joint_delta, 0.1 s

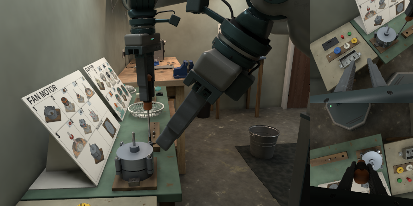R joints 83 24 -95 112 -99 85 -59, 518 -49 232, 0 0 -100, 54 84 0, 32. L joints 14 35 -13 135 -132 95 4, 519 221 230, 45 -36 -82, -62 -78 0, 35. Torso joints 911. Base. Camera 603 570 403, -16 -94 -30, -98 18 -5

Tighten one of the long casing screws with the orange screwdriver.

R476502524497488518872490 L501500500500501501500500 B500500500
